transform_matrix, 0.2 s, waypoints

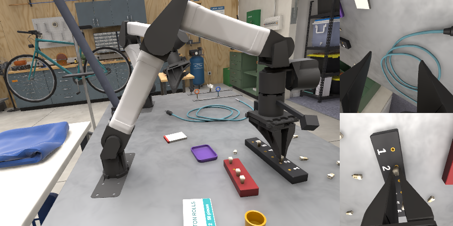R 482 -330 46, 2 -1 -100, -97 -26 -2, 9. L 220 78 137, 28 -42 -87, -6 89 -45, 75. Camera 257 -786 326, -7 94 -32, 100 4 -9
right matrix: 0.257 -0.966 0.021 0.482 -0.966 -0.258 -0.006 -0.330 0.012 -0.019 -1.000 0.046; gripper: 0.009
left matrix: -0.959 -0.061 0.275 0.220 -0.176 0.891 -0.418 0.078 -0.220 -0.450 -0.866 0.137; gripper: 0.075

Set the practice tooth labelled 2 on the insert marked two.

right matrix: 0.239 -0.971 0.021 0.482 -0.971 -0.239 -0.009 -0.330 0.014 -0.018 -1.000 0.044; gripper: 0.007
left matrix: -0.960 -0.068 0.272 0.220 -0.182 0.890 -0.418 0.078 -0.214 -0.451 -0.867 0.137
